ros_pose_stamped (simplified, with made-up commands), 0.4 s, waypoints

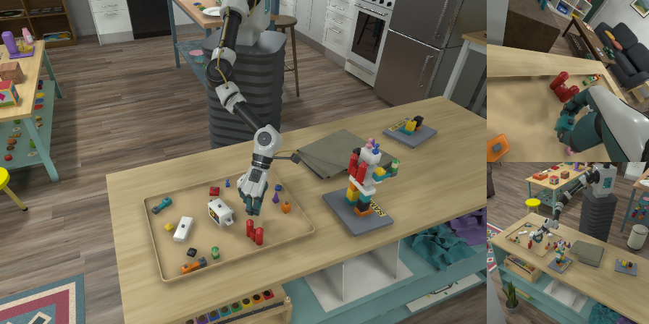R 244 -754 50, 0 -1 -100, -14 -99 1, 20, tips 15 28 124, 24 62 126, 7 64 125, -10 42 57, -22 41 52. Base. Camera 439 -1488 833, -24 75 -62, 95 30 -1
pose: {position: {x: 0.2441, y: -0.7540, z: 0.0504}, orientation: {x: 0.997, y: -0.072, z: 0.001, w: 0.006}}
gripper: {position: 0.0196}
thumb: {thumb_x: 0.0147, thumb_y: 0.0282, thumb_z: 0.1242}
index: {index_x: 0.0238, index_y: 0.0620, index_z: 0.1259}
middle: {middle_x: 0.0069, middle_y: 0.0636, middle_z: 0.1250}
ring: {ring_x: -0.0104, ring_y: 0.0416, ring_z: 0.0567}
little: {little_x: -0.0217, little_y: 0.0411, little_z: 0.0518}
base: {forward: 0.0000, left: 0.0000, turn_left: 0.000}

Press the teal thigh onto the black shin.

pose: {position: {x: 0.2511, y: -0.7474, z: 0.1428}, orientation: {x: 0.993, y: -0.096, z: -0.065, w: 0.020}}
gripper: {position: 0.0046}
thumb: {thumb_x: 0.0172, thumb_y: 0.0516, thumb_z: 0.1165}
index: {index_x: 0.0217, index_y: 0.0492, index_z: 0.1218}
middle: {middle_x: 0.0062, middle_y: 0.0537, middle_z: 0.1210}
ring: {ring_x: -0.0103, ring_y: 0.0435, ring_z: 0.0557}
little: {little_x: -0.0215, little_y: 0.0416, little_z: 0.0512}
base: {forward: 0.0001, left: 0.0000, turn_left: 0.000}
